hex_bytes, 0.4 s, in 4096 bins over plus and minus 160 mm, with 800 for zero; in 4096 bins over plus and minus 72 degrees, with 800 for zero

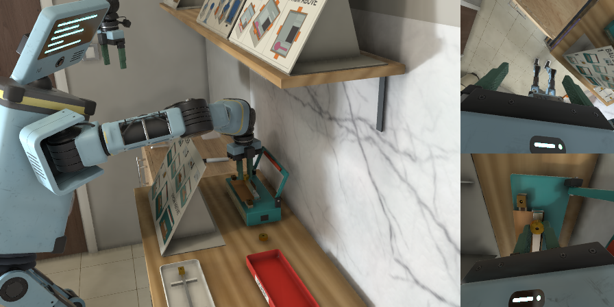R 15 706 1529, 0 100 0, 86 0 51, 25. L -443 343 1774, 0 100 0, 67 0 -75, 110. Base. Camera 799, -2 38 93, 100 5 0

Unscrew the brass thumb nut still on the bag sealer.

8058017F180580225EFF6800800800800800800000800800800
